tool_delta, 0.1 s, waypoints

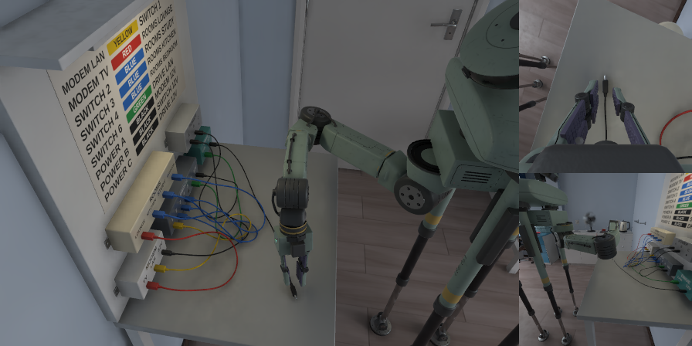R 88 835 538, 5 97 -26, -98 0 -21, 24. Base. Camera 894, 0 67 75, 100 0 0

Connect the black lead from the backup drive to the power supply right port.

R487500532500499500500 B501500500
